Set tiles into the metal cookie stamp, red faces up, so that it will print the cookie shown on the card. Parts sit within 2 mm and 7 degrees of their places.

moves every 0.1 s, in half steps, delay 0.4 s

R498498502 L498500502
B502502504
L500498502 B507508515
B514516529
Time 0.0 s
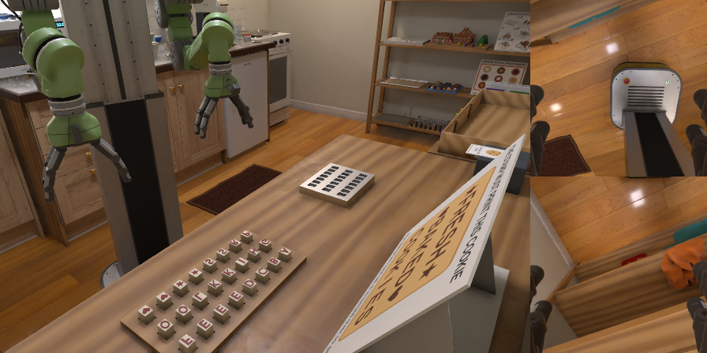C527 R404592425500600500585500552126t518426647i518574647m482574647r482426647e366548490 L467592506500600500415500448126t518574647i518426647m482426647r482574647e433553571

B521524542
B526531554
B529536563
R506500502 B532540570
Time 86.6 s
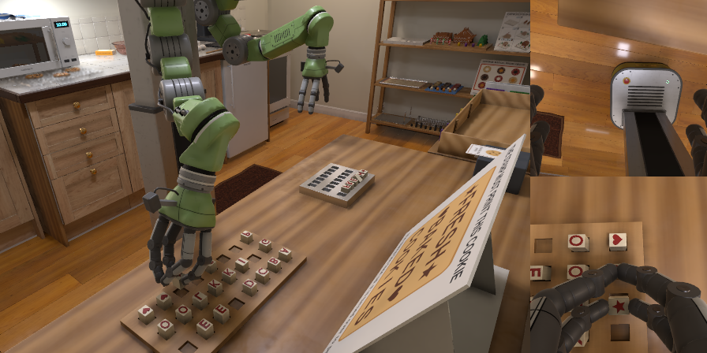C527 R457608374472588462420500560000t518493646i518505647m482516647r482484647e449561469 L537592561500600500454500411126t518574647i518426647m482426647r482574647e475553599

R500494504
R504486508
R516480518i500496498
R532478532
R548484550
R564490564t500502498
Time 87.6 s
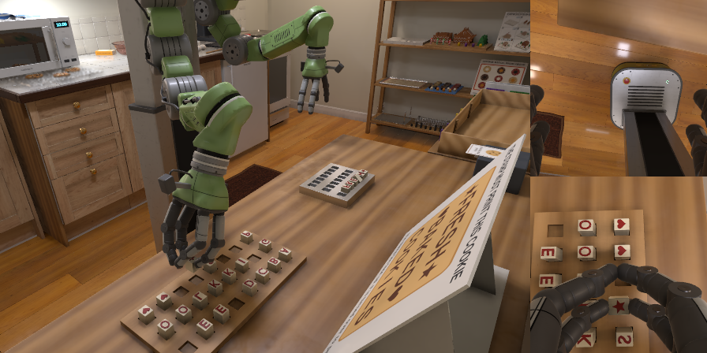C527 R464603380472588462420500560000t518493646i518506646m482516647r482484647e450561473 L537592560500600500454500411126t518574647i518426647m482426647r482574647e475553599

R576498576
R576500576
R576500574
R578498574
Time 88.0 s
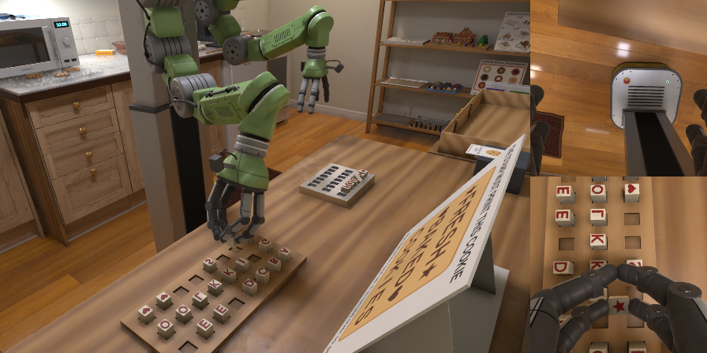C527 R481603396472588462420500560000t518493646i518505646m482516647r482484647e454562481 L537592561500600500454500411126t518574647i518426647m482426647r482574647e475553599

R578498574
R576500574
R576500576
R576498576t500502499
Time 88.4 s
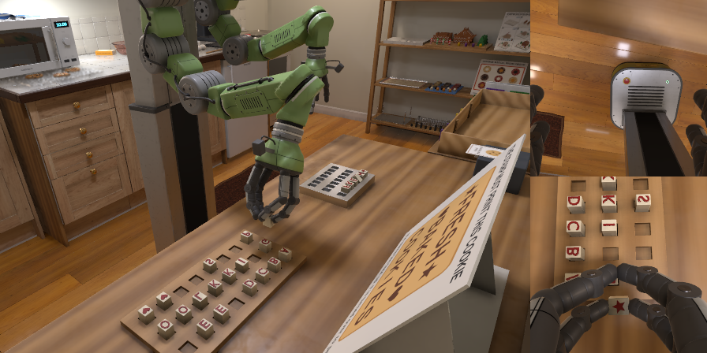C527 R498603412472588462420500560000t518493646i518505646m482516647r482484647e459561486 L537592561500600500454500411126t518574647i518426647m482426647r482574647e475553599

R576498574
R574498574
R570502570
R564506562
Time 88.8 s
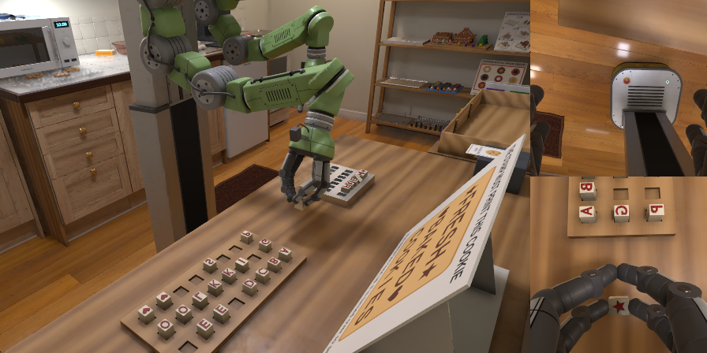C527 R515603428471588462420500560000t518493646i518505646m482516647r482484647e467559489 L537592561500600500454500411126t518574647i518426647m482426647r482574647e475553599

R550508550
R534510536
R518508520
R506502508
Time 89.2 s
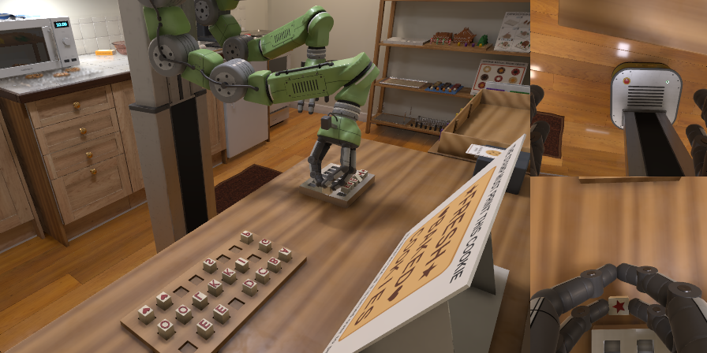C527 R532603444471588462420500560000t518492646i518505646m482516647r482484647e478555493 L537592561500600500454500411126t518574647i518426647m482426647r482574647e475553599

hold
hold
hold
hold
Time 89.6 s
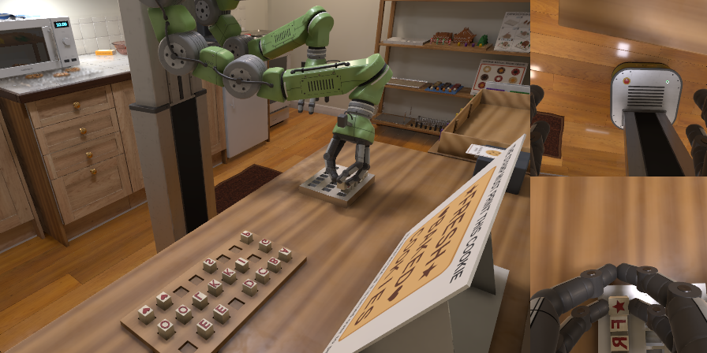C527 R541605452471588462420500560000t518492646i518505646m482516647r482484647e484554495 L537592561500600500454500411126t518574647i518426647m482426647r482574647e475553599

hold
R498500500
R496500500
hold
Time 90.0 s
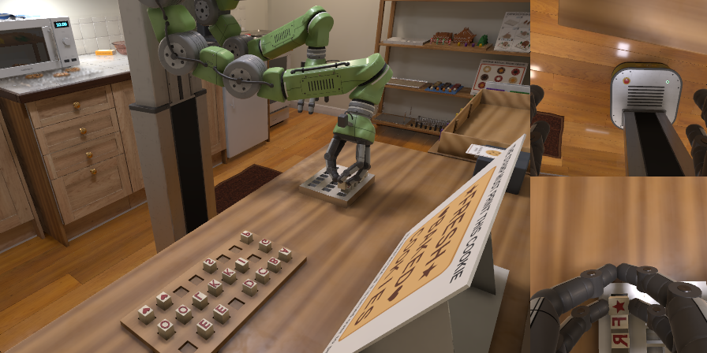C527 R541605452472588462420500560000t518492646i518505646m482516647r482484647e484554495 L537592561500600500454500411126t518574647i518426647m482426647r482574647e475553599

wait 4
R498498500
hold
hold
R498502500
R498508500
R498514500
R498518502
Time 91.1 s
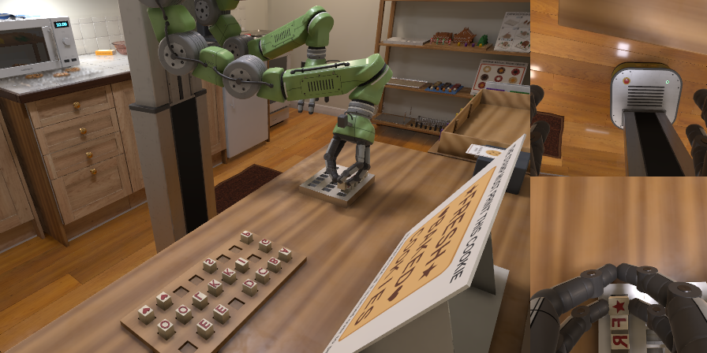C527 R541605452472588462420500560000t518492646i518505646m482516647r482484647e484554495 L537592561500600500454500411126t518574647i518426647m482426647r482574647e475553599

R498518502
R498516500
R498512500
R498510500
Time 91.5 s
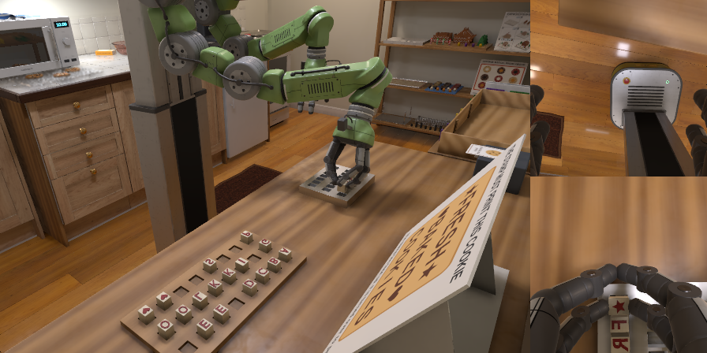C527 R541608452472588463420500560000t518492646i518505646m482516647r482484647e484555495 L537592561500600500454500411126t518574647i518426647m482426647r482574647e475553599

R498506500
hold
hold
hold
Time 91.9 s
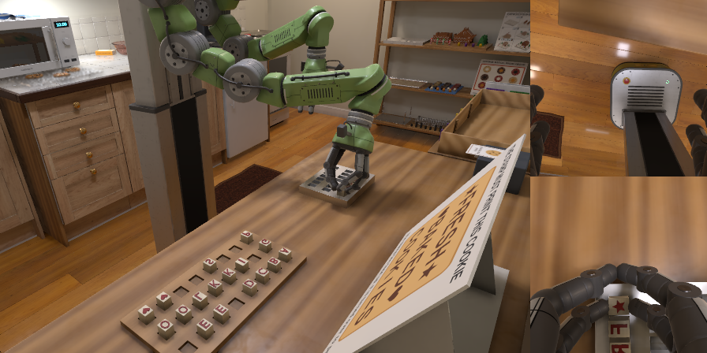C527 R541611452472588463420500560000t518492646i518505646m482516647r482484647e484556495 L537592561500600500454500411126t518574647i518426647m482426647r482574647e475553599

hold
Ri500497498
Rt500497500i500503500m500497499r500503499
Rt500489501i500512501m500502500r500499500
Rt500486501i500516501m500504500r500497500
Rm500504500r500497500
Rt500495500i500507500r500497500
Rt500499500
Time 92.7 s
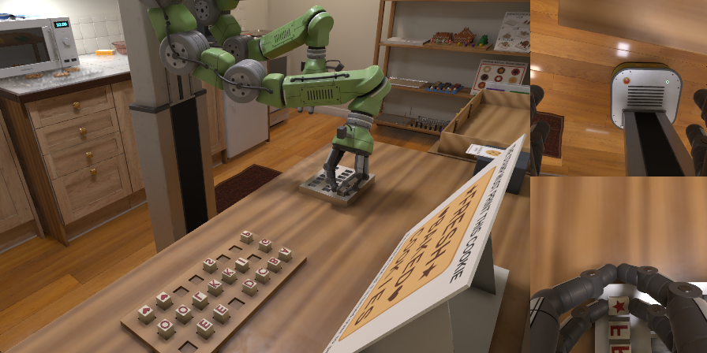C527 R541612452472588462420500560000t518492646i518506646m482516647r482483647e484557495 L537592561500600500454500411126t518574647i518426647m482426647r482574647e475553599

Rr500499500
Rt500501500
hold
Rt500501500i500499500
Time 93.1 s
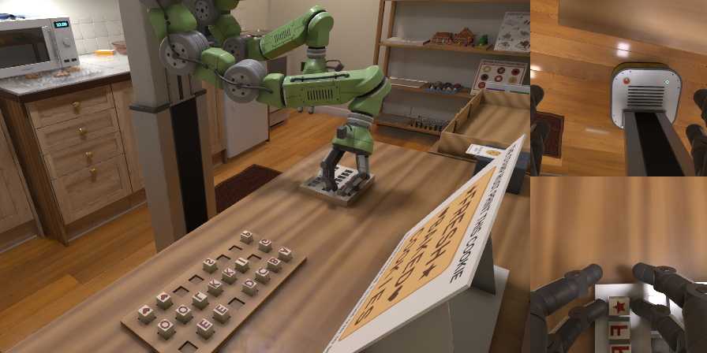C527 R541612452472588462420500560026t518478647i518521647m482520647r482480647e484557495 L537592561500600500454500411126t518574647i518426647m482426647r482574647e475553599

Rt500501500
hold
R498496502
R498484502
R500474504t500497500i500503500m500503500r500497500
R506472512
R516474524t500497500i500503500m500503500
R528480538t500495500i500505500m500505500r500495500
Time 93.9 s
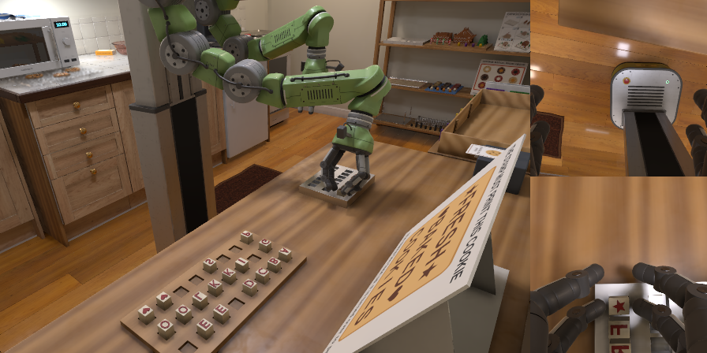C527 R541611452472588463420500560024t518480647i518520647m482520647r482480647e484557495 L537592561500600500454500411126t518574647i518426647m482426647r482574647e475553599

R536488550
R536496554
R534500552
R526502540
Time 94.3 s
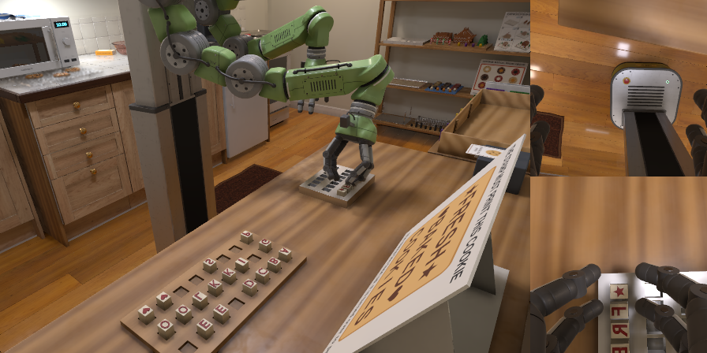C527 R544606455472588462420500560030t518477647i518523647m482523647r482477647e485554496 L537592561500600500454500411126t518574647i518426647m482426647r482574647e475553599

R516502526
hold
hold
hold
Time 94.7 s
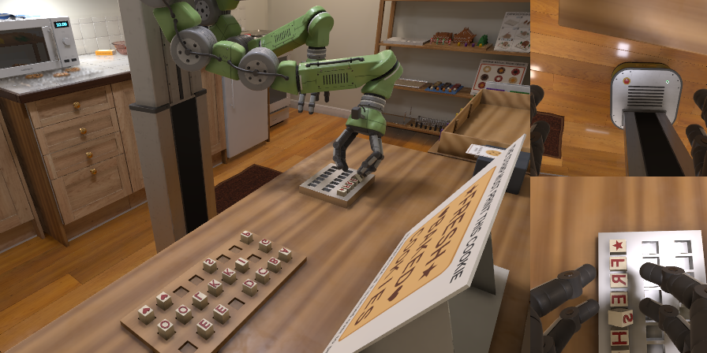C527 R552605466471588462420500560037t518473647i518527647m482527647r482473647e492550499 L537592561500600500454500411126t518574647i518426647m482426647r482574647e475553599

R498498500
hold
R498504500
R498512502498498502500m500499500r500501500
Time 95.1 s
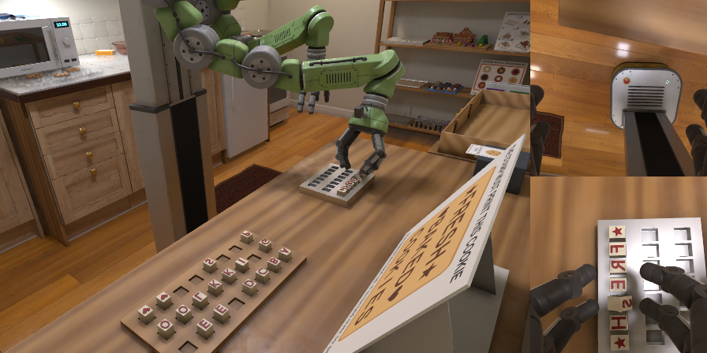C527 R553606469472588462420500560038t518473647i518527647m482527647r482473647e494549501 L537592561500600500454500411126t518574647i518426647m482426647r482574647e474553599

R498516502496498504500
R496518502496498502500t500501500i500499500
R498518500496498502500
R498518502496496502500m500498500r500502500
R498512500t500505500i500495500m500495500r500506500
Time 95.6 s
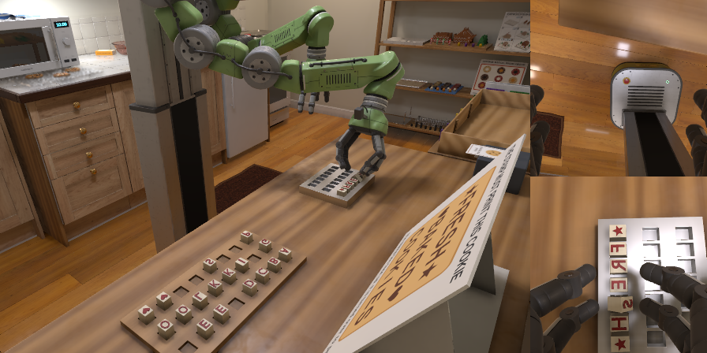C527 R554607469471588462420500560038t518473647i518527647m482527647r482473647e495550501 L537592561500600500454500411126t518574647i518426647m482426647r482574647e475553599

R496508500t500505500i500495500m500495500
R498502500500500500500t500505500i500495500m500495500r500506500
R496502500t500505500i500495500m500495500r500506500
Rt500505500i500495500m500495500r500506500
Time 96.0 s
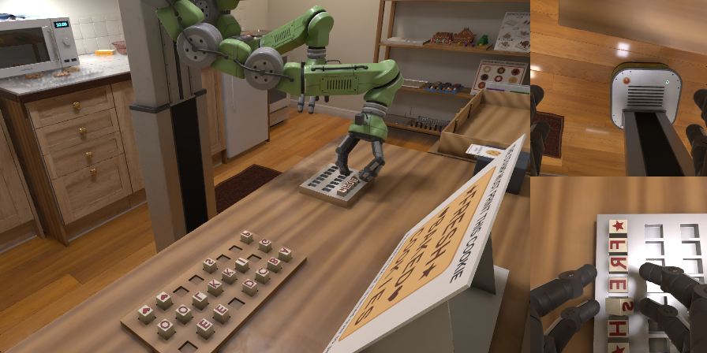C527 R554611469470586458419500558036t518474647i518526647m482526647r482474647e496551502 L537592561500600500454500411126t518574647i518426647m482426647r482574647e475553599

Rt500505500i500495500m500495500r500506500
Rt500505500i500495500m500500499r500501500
Rt500505500i500495500m500500499
Rt500505500i500495500
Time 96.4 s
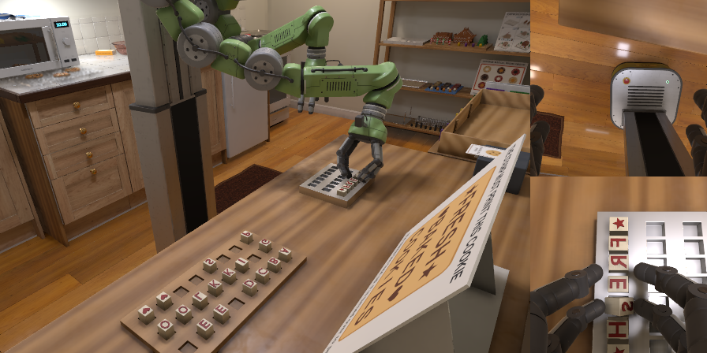C527 R554612469470586458418500558025t518480647i518521647m482521647r482480647e496551502 L537592561500600500454500411126t518574647i518426647m482426647r482574647e474553599

R496502500t500505500i500494500
Rt500505500i500494500
Rt500505500i500494500
Rt500505500i500494500
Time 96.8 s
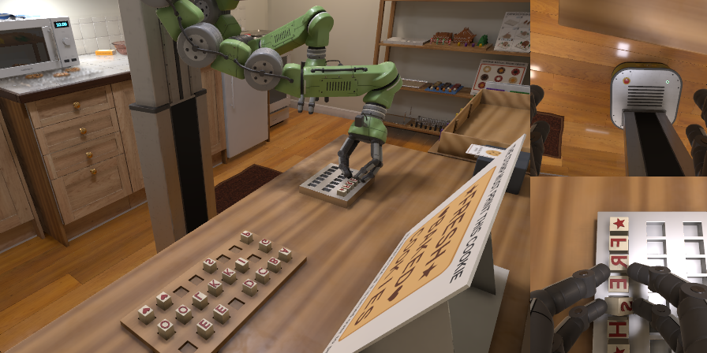C527 R554612469470586458418500558012t518486647i518515647m482520647r482481647e496551502 L537592561500600500454500411126t518574647i518426647m482426647r482574647e475553599

Rt500502499i500496498m500496499r500505498
Rt500504497i500492495m500491497r500510496
Rt500501498i500496497m500495499r500507498
R496498500
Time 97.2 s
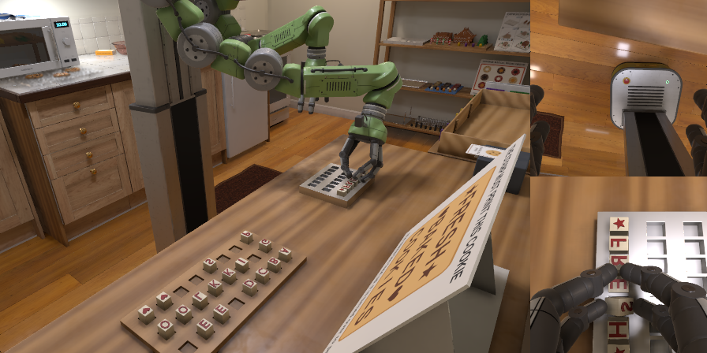C527 R554612469470586458418500558000t518492647i518508647m482520647r482481647e496551502 L537592561500600500454500411126t518574647i518426647m482426647r482574647e475553599

R496496500
R496490500
R498484500
R498480500t500502499m500496499
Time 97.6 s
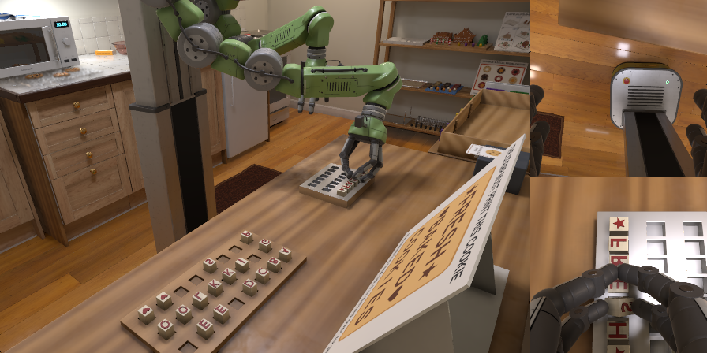C527 R554612469470586458418500558000t518493646i518506646m482519646r482482646e496551502 L537592561500600500454500411126t518574647i518426647m482426647r482574647e475553599

R498478500t500503499
R496478500
R496476500t500501501i500498501m500499501r500500502
R498482500t500503501m500498501r500502502
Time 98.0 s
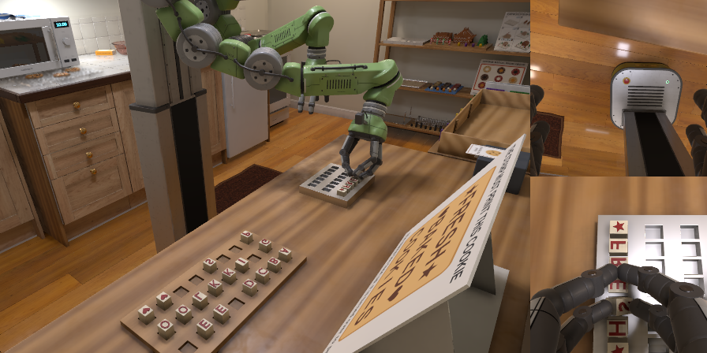C527 R554610469470586458418500558000t518493646i518506646m482517646r482487645e495551502 L537592561500600500454500411126t518574647i518426647m482426647r482574647e475553599

Rm500497501r500502501
Rm500496500r500505500
Rm500495500r500506500
Rt500498499i500500499m500495500r500503500
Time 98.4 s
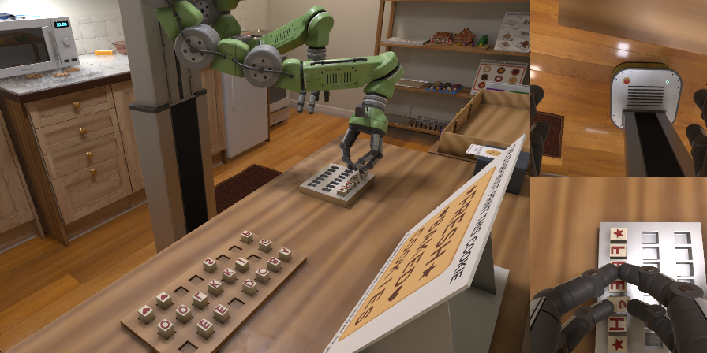C527 R554605469470586458418500558000t518493647i518507647m482515646r482487646e495549502 L537592561500600500454500411126t518574647i518426647m482426647r482574647e475553599

R496498500498500496500t500493499i500506499m500502500r500495500
R492500502496500492500t500487499i500512499m500509500r500488500
R488502506494502488500t500488500i500512500m500511500r500488500
R486502508492502484500i500509500
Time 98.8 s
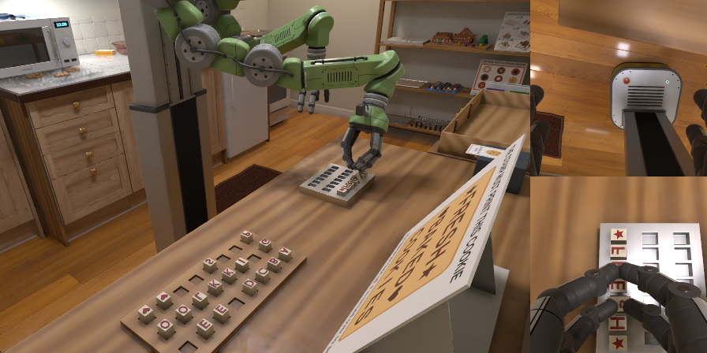C527 R554605469470586458418500558000t518494648i518507648m482511646r482492647e495548502 L537592561500600500454500411126t518574647i518426647m482426647r482574647e475553599

R486502508490500480500
R486502506490502480500r500498500
R486504506490502482500
R488504506490500482500
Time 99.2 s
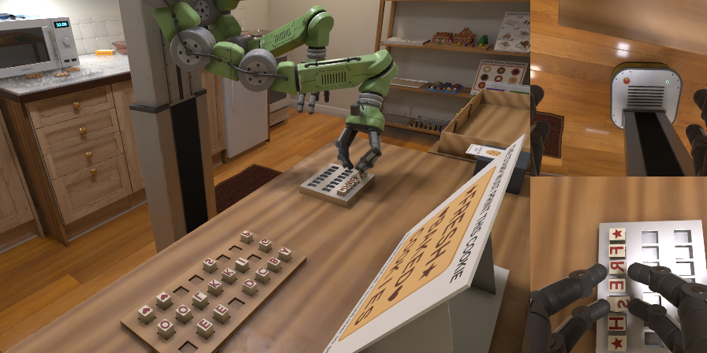C527 R553605470476586455419508558020t518481647i518518647m482518646r482482647e492552503 L537592561500600500454500411126t518574647i518426647m482426647r482574647e474553599

R490504506492500484500
R490502506494502488500
R492500504496502492500
hold
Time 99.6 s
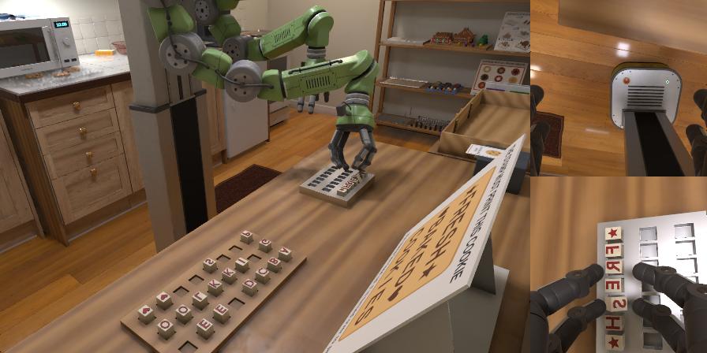C527 R550606471488585449422524558024t518480647i518520647m482520647r482480647e482559505 L537592561500600500454500411126t518574647i518426647m482426647r482574647e475553599

hold
R502506498
R504512496
R506514494
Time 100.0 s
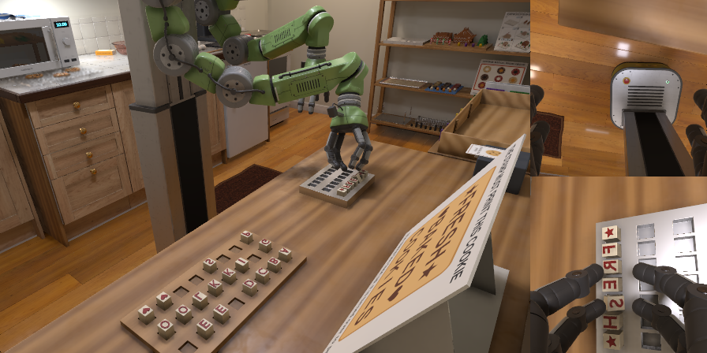C527 R549606472495584446425532557024t518480647i518520647m482520647r482480647e476563507 L537592561500600500454500411126t518574647i518426647m482426647r482574647e475553599

R506514494
R504512494
R502510496
R502508498
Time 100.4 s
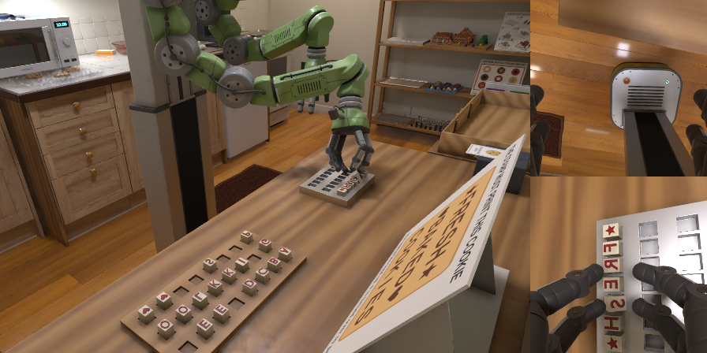C527 R550608471494584446425532557025t518480647i518520647m482520647r482480647e477564507 L537592561500600500454500411126t518574647i518426647m482426647r482574647e475553599

R500504498
R498502498
hold
Rm500502501
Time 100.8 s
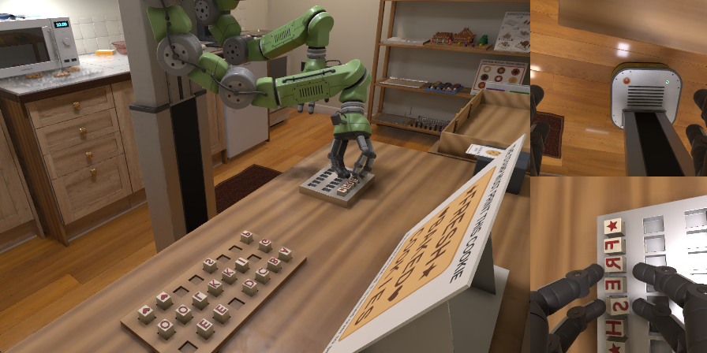C527 R552611470494584446424532557025t518480647i518520647m482520647r482480647e478564506 L537592561500600500454500411126t518574647i518426647m482426647r482574647e475553599

hold
Rt500504500i500497500m500499501r500503500
Rt500506500i500495500m500496501r500506500
Ri500495500
Rt500506500i500494500m500496500r500506500
Rt500506500i500494500m500501500r500501500
Rt500506500i500494500
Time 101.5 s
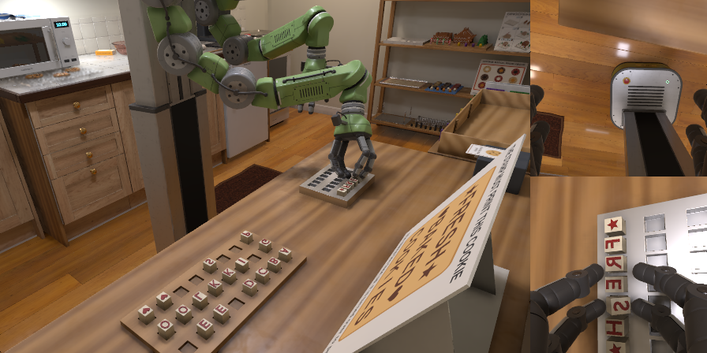C527 R552611470495584446424532557024t518480647i518520647m482519646r482480647e478564506 L537592561500600500454500411126t518574647i518426647m482426647r482574647e475553599

Rt500506500i500494500r500500499
Rt500506500i500494500
Ri500494500
Rt500502498i500496498m500497499r500505498
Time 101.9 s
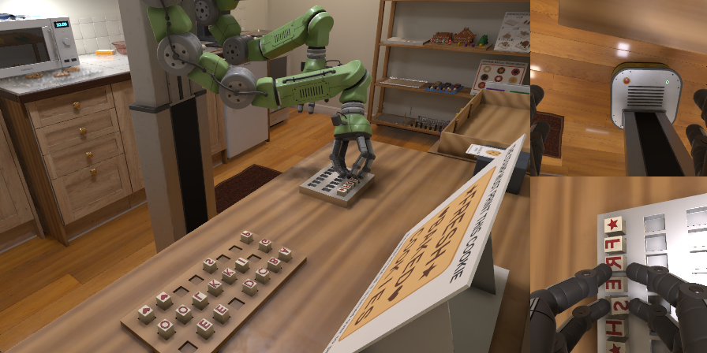C527 R552611470495584446424532557009t518488647i518514647m482517647r482484647e478564506 L537592561500600500454500411126t518574647i518426647m482426647r482574647e475553599

Rt500505497i500492496m500492498r500510497
Rt500503498i500496497m500495499r500507498
Rr500505499
Rr500504499
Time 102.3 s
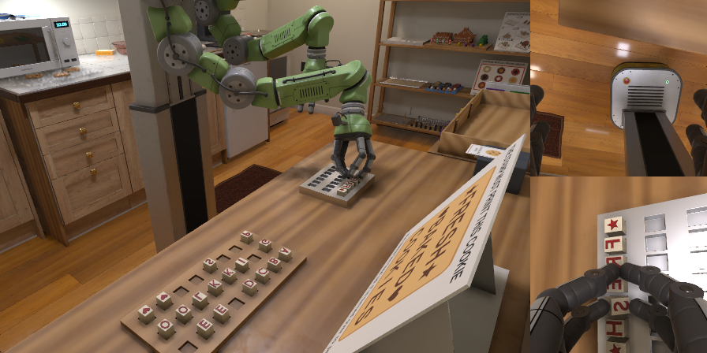C527 R552611470495584446424532557000t518494647i518508648m482517646r482483647e478564506 L537592561500600500454500411126t518574647i518426647m482426647r482574647e475553599

hold
hold
hold
hold
hold
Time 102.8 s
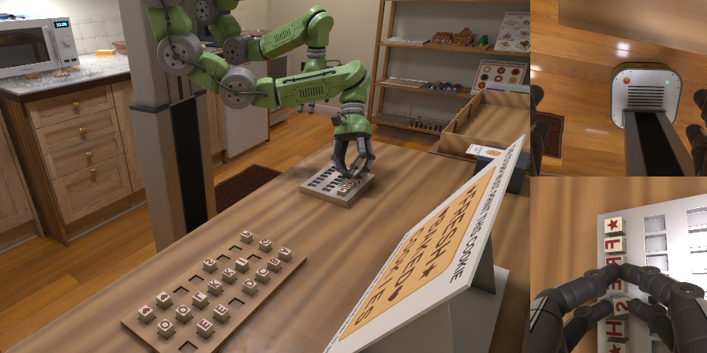C527 R552611470495584446424532557000t518495646i518507646m482516646r482486646e478564506 L537592561500600500454500411126t518574647i518426647m482426647r482574647e475553599

hold
Rt500501499i500498499m500497499r500503499
R498498500t500494500i500504500m500500499r500499500
Rt500487500i500511500m500504500r500494500
Rt500485500i500513500m500505500r500493500
Rr500493500
Rt500495500m500504500r500496500
Rm500504501r500499500
hold
Rm500504501
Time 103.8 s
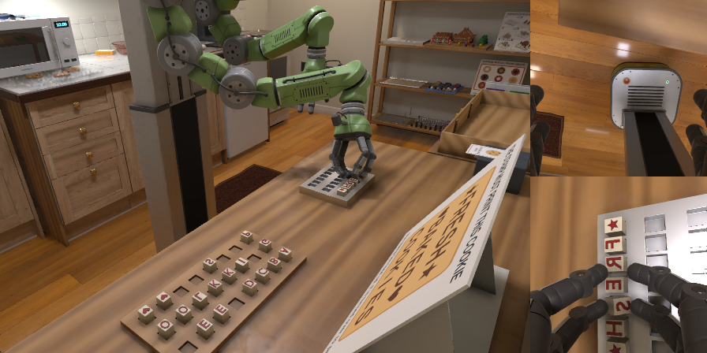C527 R552611470495584446424532557020t518481646i518517646m482519646r482481646e478564506 L537592561500600500454500411126t518574647i518426647m482426647r482574647e475553599

hold
Rm500504501
hold
R498500500
R496498500m500504502
R494492502
R494486502502500504500m500504502
R494480500506500508500m500501500
R496478492510500514500t500501500i500498500m500495499r500502500
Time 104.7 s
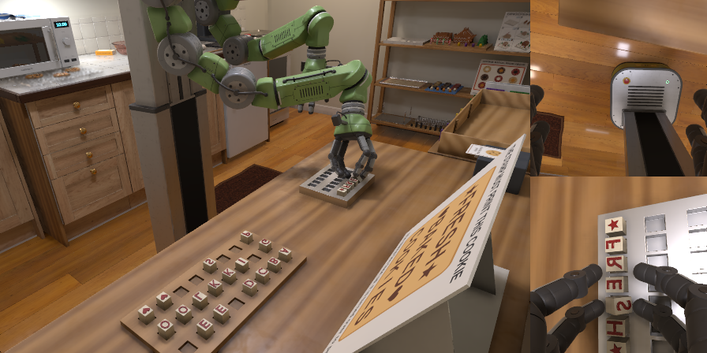C527 R552611470495584446424532557026t518479646i518521646m482521646r482479646e478564506 L537592561500600500454500411126t518574647i518426647m482426647r482574647e475553599

R498482482514500520500t500505498i500493498m500489496r500507498
R500486478518500524500t500501500i500498500m500495499r500501500
R500494476518500524500i500501501m500501500r500499501
R500500480514500520500m500504501
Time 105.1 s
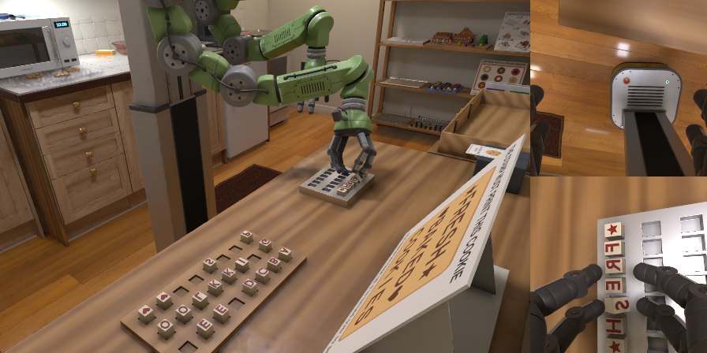C527 R551608470491585448423527558026t518479646i518521646m482524648r482479646e479563506 L537592561500600500454500411126t518574647i518426647m482426647r482574647e475553599

R498500486510500514500
R498498492506500506500
Ri500501500
R496498500
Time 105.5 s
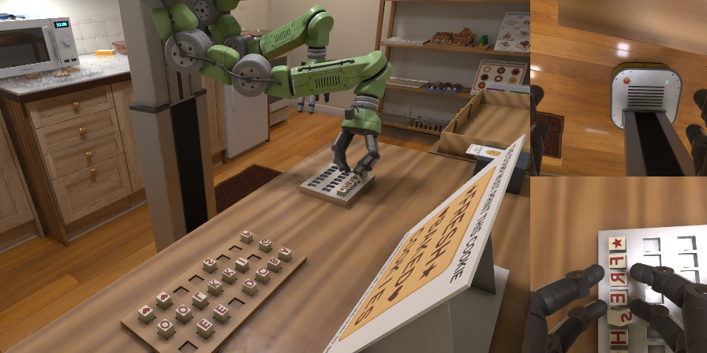C527 R551606466476588459420506560022t518480646i518519646m482519646r482481646e488555501 L537592561500600500454500411126t518574647i518426647m482426647r482574647e475553599

R496498500500500500500
hold
hold
R500510500
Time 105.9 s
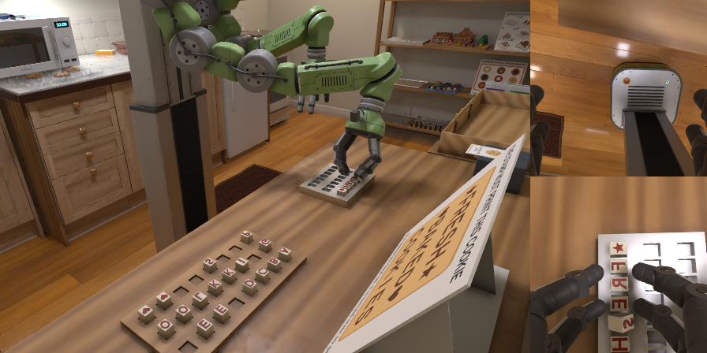C527 R550607464472588462420500560024t518480646i518520647m482521646r482480647e492551499 L537592561500600500454500411126t518574647i518426647m482426647r482574647e474553599

R500518502
R498520502
R498520500t500502500i500497500m500498500r500503500
R498514500t500504500i500494500m500495500r500506500
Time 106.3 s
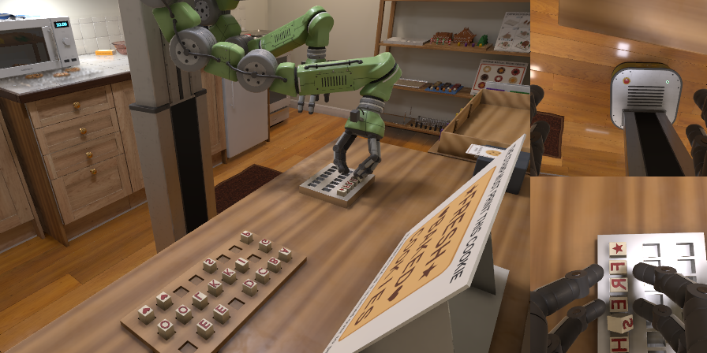C527 R550607464472588462420500560025t518480646i518520647m482521646r482480647e492551499 L537592561500600500454500411126t518574647i518426647m482426647r482574647e475553599

R498506500t500504500
Rt500504500i500494500m500495500r500506500
Rt500504500i500494499m500501500r500501499
Rt500504501i500494500m500501500
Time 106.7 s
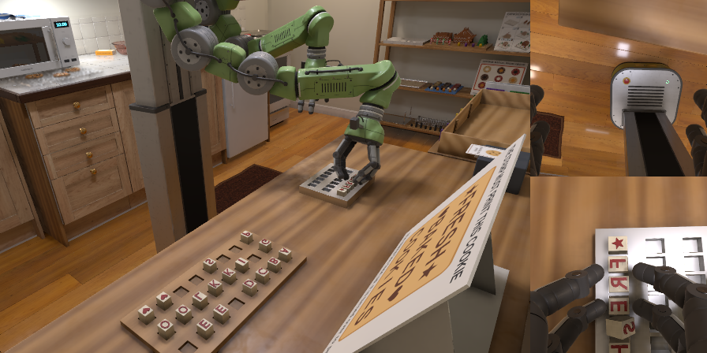C527 R551612464471588462420500560023t518481646i518519647m482520646r482481647e492553499 L537592561500600500454500411126t518574647i518426647m482426647r482574647e474553599

Rt500504500i500495500r500500499
R498500500t500505500i500495500
R498500500t500505500i500494500
Rt500505500
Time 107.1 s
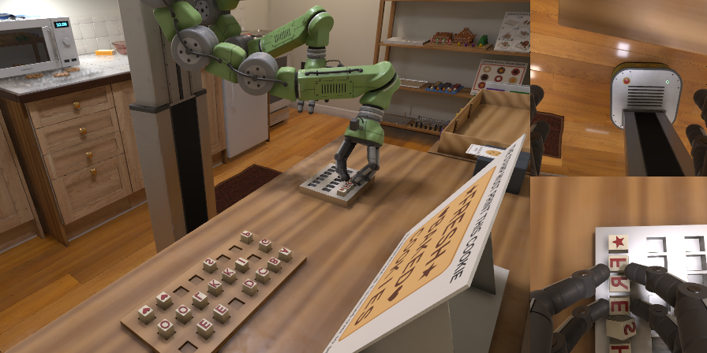C527 R551612464472588462420500560010t518486646i518512647m482518647r482484647e492553499 L537592561500600500454500411126t518574647i518426647m482426647r482574647e474553599

Rt500505500m500499500
Rt500502498i500496497m500495498r500505498
Rt500502498i500495497m500494498
R498496500
